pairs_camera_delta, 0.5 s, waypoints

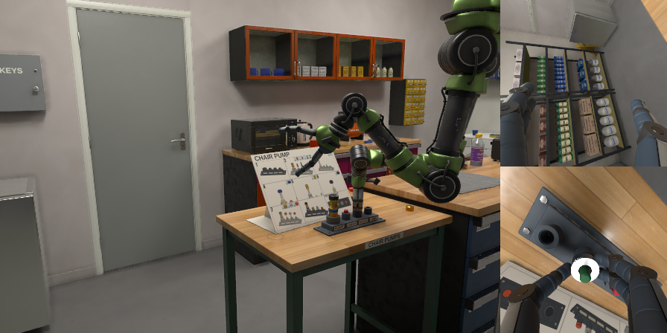R 455 168 1528, 2 98 18, -29 18 -94, 28, tips 0 -23 145, 12 22 146, -12 23 146. L 132 -49 1151, -91 32 25, 36 93 11, 126, tips 0 75 145, 12 -74 147, -12 -74 147. Base. Camera 537, -2 -98 -19

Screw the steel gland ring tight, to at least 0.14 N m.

R: position x=-1 y=-1 z=+0 rotation rx=-0.8 ry=-46.2 rz=-9.1 grip=+10 thumb thumb_x=+0 thumb_y=-5 thumb_z=+0 index index_x=+0 index_y=+5 index_z=+0 middle middle_x=+0 middle_y=+5 middle_z=+0 | L: position x=+0 y=+0 z=+0 | base forward=+0 left=+0 turn_left=+0.0
